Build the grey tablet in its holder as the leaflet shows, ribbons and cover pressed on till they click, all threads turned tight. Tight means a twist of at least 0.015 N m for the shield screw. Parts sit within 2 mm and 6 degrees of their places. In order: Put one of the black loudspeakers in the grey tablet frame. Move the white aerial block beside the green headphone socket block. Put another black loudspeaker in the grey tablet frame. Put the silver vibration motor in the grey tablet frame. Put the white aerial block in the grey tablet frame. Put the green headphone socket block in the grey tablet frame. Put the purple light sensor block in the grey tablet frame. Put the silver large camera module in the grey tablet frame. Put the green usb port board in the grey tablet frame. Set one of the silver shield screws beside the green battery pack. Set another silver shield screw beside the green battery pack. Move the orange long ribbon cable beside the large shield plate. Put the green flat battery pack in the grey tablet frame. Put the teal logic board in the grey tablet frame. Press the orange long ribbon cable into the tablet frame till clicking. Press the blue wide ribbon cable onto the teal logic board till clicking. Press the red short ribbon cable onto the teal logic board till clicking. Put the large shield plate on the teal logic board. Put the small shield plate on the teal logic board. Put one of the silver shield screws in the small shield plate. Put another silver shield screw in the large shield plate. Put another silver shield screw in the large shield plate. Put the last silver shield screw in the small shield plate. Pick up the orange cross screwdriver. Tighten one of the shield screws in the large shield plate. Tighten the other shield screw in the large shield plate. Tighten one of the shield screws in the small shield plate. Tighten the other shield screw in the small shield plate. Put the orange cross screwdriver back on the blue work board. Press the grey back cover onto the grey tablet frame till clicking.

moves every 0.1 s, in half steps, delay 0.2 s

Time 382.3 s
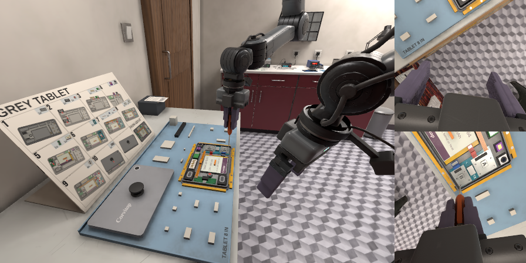C528 R525576396500600500411500546016e589499455 L537571323484596523582500557093e614470279

R500500498498392500500
R500500500500392500500
R498500500500392498500
R498500498500392498500
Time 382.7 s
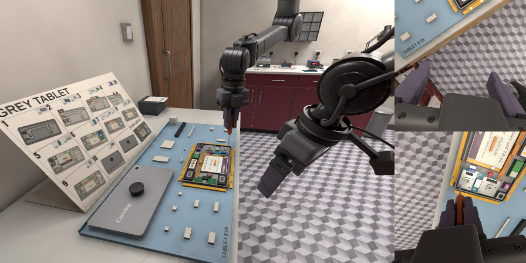C528 R524576396500600500407500464016e585499459 L537571323484596523582500557093e614470279

R500500496500392500500
R500500498500392500500
R500500500500398498500
R502500500500438498500
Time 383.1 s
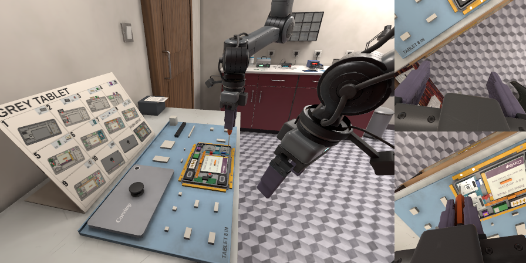C528 R524576396499600501464500407016e578500461 L537571323484596523582500557093e614470279

R502500500500480500500
hold
hold
R498504500500506500500
